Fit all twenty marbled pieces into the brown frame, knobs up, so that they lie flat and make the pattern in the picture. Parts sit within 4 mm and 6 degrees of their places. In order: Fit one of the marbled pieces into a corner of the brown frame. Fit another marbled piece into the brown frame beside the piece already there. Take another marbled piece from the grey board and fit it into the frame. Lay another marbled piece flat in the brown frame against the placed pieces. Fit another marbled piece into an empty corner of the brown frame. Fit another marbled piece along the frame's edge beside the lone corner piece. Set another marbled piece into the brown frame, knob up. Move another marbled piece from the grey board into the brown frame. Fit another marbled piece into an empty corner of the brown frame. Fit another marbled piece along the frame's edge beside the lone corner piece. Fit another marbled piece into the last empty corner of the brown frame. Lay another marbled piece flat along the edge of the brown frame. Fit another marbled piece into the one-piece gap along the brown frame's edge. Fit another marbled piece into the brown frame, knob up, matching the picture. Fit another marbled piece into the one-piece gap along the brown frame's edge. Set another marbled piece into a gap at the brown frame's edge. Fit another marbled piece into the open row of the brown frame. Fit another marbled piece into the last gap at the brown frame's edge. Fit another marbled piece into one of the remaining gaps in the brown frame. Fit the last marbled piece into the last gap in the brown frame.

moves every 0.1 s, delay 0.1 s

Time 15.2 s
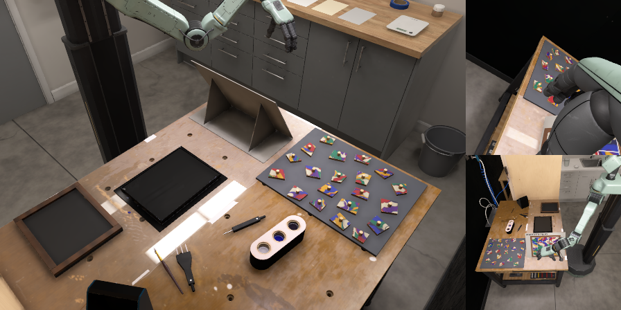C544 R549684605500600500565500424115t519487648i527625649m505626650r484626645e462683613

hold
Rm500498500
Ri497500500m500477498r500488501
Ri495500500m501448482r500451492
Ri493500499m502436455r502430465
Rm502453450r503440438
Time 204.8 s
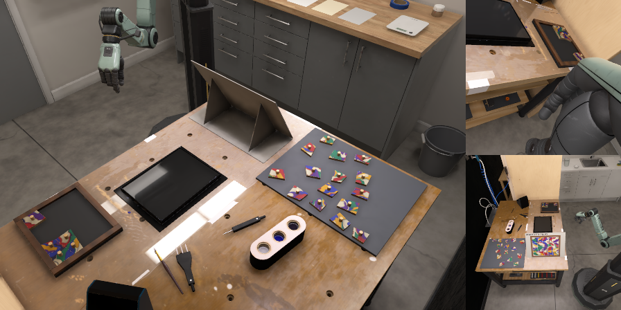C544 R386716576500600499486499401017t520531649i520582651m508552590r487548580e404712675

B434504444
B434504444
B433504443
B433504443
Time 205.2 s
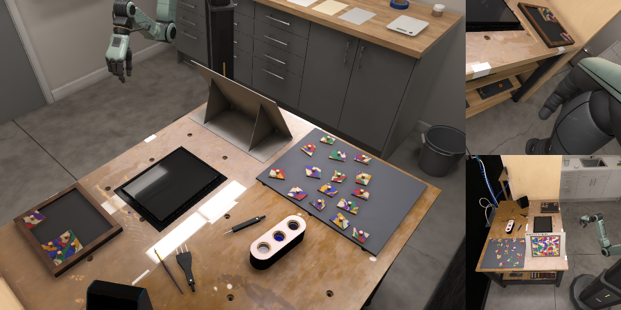C544 R390716595500600499469499405017t520531649i520582651m508552590r487548580e425712688

B434504443
B434504443
B434504444
B434504445
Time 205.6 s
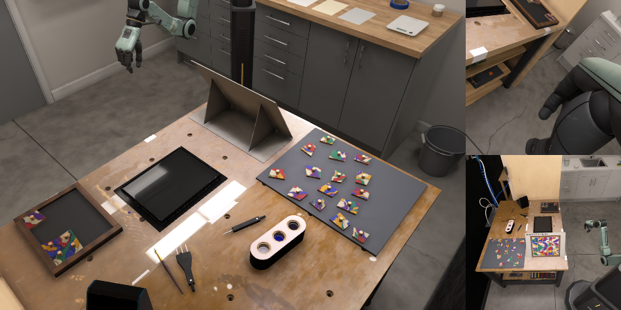C544 R396716612500600499452499412017t520531649i520582651m508552590r487548580e448712697

B435504446
B436503447
B436503447
R500500499 B437503447
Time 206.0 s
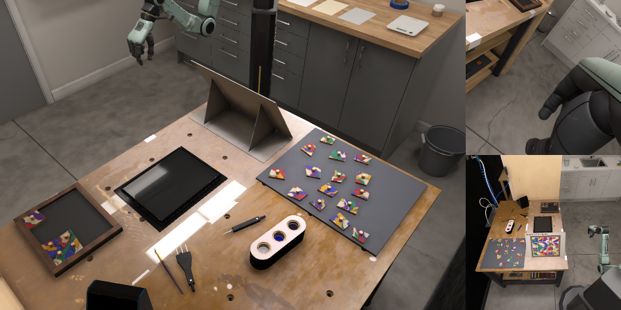C544 R406716628500600499437499422017t520531649i520582651m508552590r487548580e472712702

B438503448
B439503449
B441503450
B442503451
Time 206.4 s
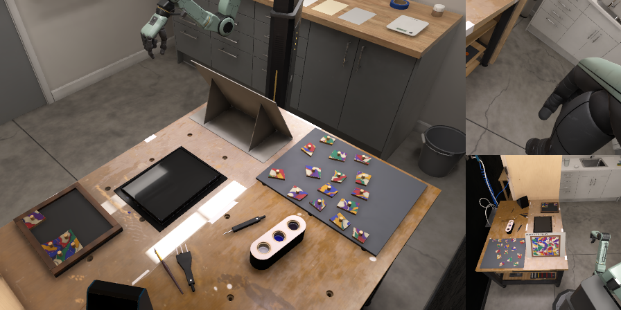C544 R418716640500600499425499434017t520531649i520582651m508552590r487548580e495712703

B444503453
B445503454
B447502456
B448502458
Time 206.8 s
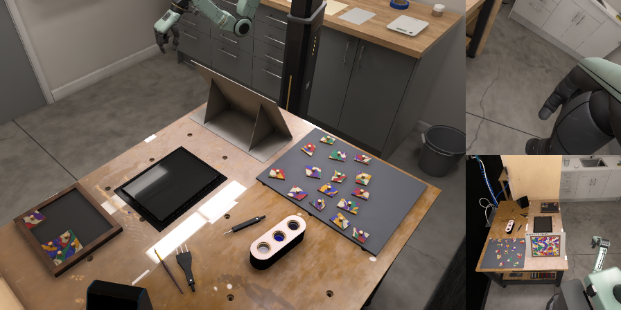C544 R429716651500600500415499447017t520531649i520582651m508552590r487548580e516712700

B450502458
B452502460
B455502463
B457502464
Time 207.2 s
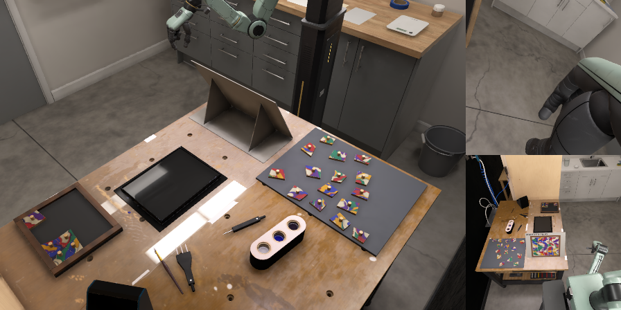C544 R442716657499600500409499459017t520531649i520582651m508552590r487548580e533712695

B459501466
B461501469
R500500499 B463501470
B466501472
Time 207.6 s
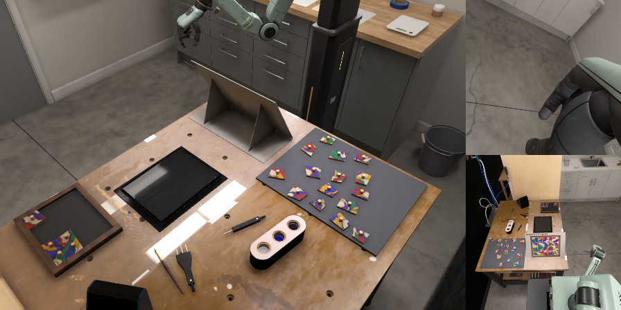C544 R452716662499600500405499469017t520531649i520582651m508552590r487548580e547712689

B468501474
B471501476
B474501479
B476501482
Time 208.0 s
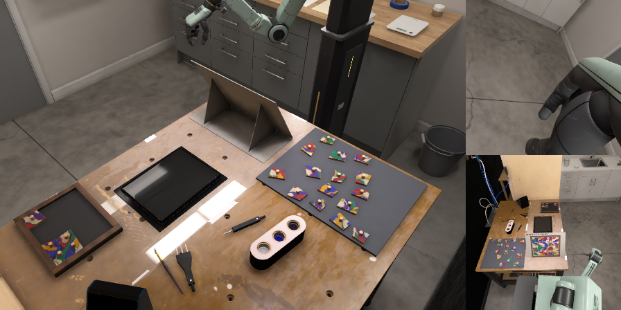C544 R460716665499600500403499477017t520531649i520582651m508552590r487548580e556712684

R500500500 B478500484
R500500499 B482500486
B485500487
B487500488
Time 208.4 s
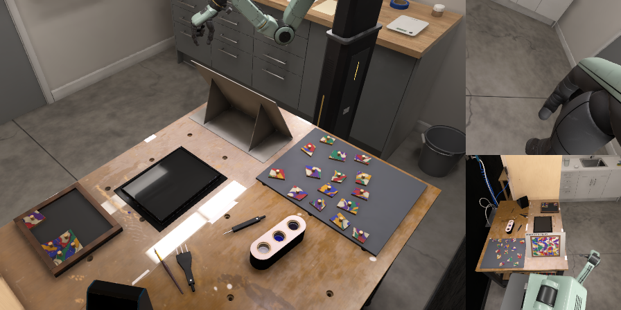C544 R466716665499600500402499482017t520531649i520582651m508552590r487548580e562712680

B490500490
B493500493
B496500495
B498500497
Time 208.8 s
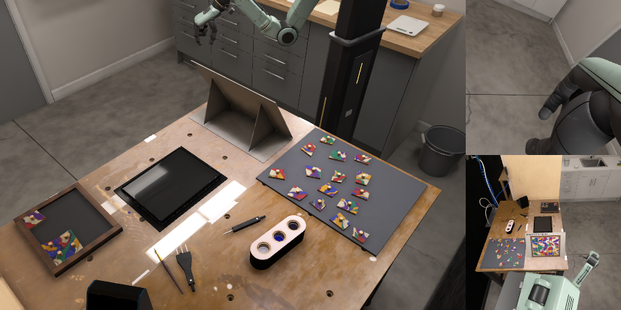C544 R468716665499600500401499484017t520531649i520582651m508552590r487548580e565712678

B494500502
B484500509
B474500518
B465499527
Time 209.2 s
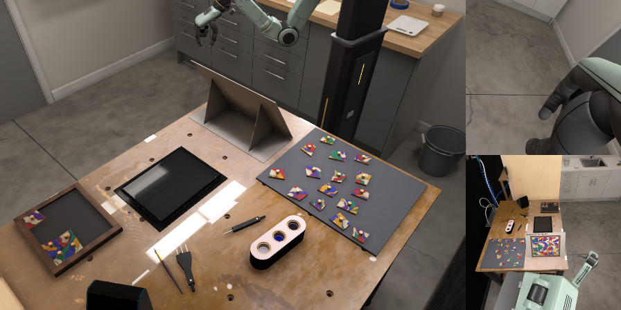C544 R470717660500600499401500483017t520531649i520582651m508552590r487548580e568712672

B457499534
R501500498 B451498536
B446498540
B443497540
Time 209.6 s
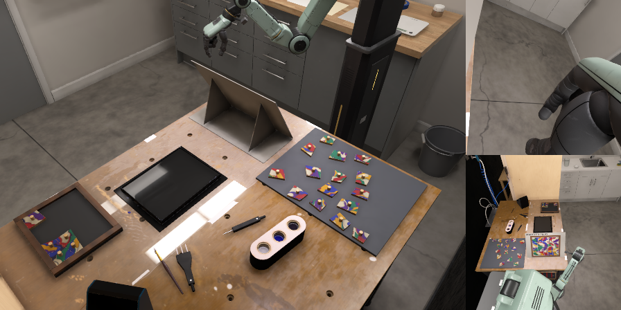C544 R485716629500600500404500473017t520531649i520582651m508552590r487548580e582712650

B443497541
R501499499 B444497538
B447498535
B452498532
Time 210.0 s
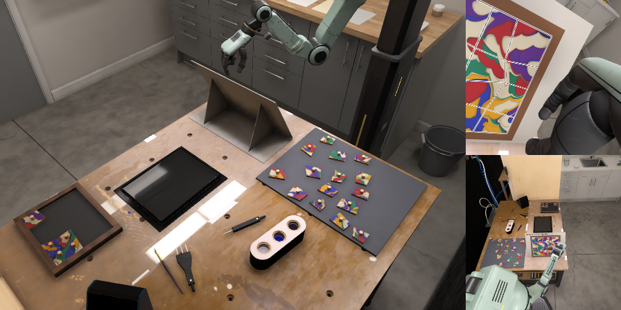C544 R507716592499600500408500462017t520531649i520582651m508552590r487548580e600712626

B459498528
B467499521
R499500502 B476499514
R498500503 B486499509
